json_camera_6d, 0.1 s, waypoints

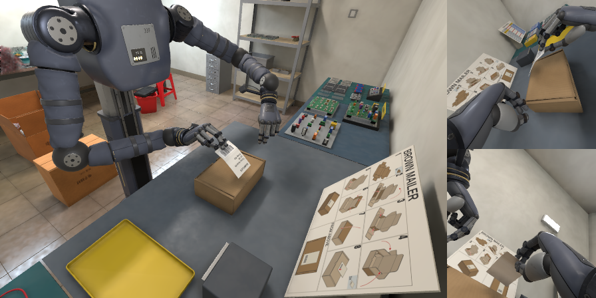R -3 -9 689, 78 59 -22, 31 -67 -68, 0, tips 15 39 123, 24 52 124, 6 50 124, -10 42 56, -22 42 51. L 147 -36 807, -6 90 43, 5 -42 90, 3, tips 15 -38 124, 23 -56 126, 6 -56 125, -10 -40 66, -21 -40 59. Base. Camera 557, 5 -81 -58
{"right": {"position": [-0.003, -0.009, 0.689], "rotation": [0.548, -0.459, 0.699, 0.308, -0.667, -0.679], "gripper": 0.000, "thumb": [0.015, 0.039, 0.123], "index": [0.024, 0.052, 0.124], "middle": [0.006, 0.050, 0.124], "ring": [-0.010, 0.042, 0.056], "little": [-0.022, 0.042, 0.051]}, "left": {"position": [0.147, -0.036, 0.807], "rotation": [-0.997, -0.070, 0.017, 0.045, -0.425, 0.904], "gripper": 0.003, "thumb": [0.015, -0.038, 0.124], "index": [0.023, -0.056, 0.126], "middle": [0.006, -0.056, 0.125], "ring": [-0.010, -0.040, 0.066], "little": [-0.021, -0.040, 0.059]}, "base": [0.000, 0.000, 0.000]}

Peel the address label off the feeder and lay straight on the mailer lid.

{"right": {"position": [-0.003, -0.008, 0.688], "rotation": [0.546, -0.461, 0.699, 0.308, -0.666, -0.680], "gripper": 0.000, "thumb": [0.015, 0.043, 0.121], "index": [0.023, 0.049, 0.124], "middle": [0.006, 0.047, 0.123], "ring": [-0.010, 0.042, 0.056], "little": [-0.021, 0.041, 0.052]}, "left": {"position": [0.147, -0.036, 0.808], "rotation": [-0.997, -0.070, 0.017, 0.045, -0.425, 0.904], "gripper": 0.002, "thumb": [0.015, -0.038, 0.124], "index": [0.023, -0.055, 0.126], "middle": [0.007, -0.055, 0.125], "ring": [-0.010, -0.041, 0.065], "little": [-0.021, -0.040, 0.059]}, "base": [0.000, 0.000, 0.000]}
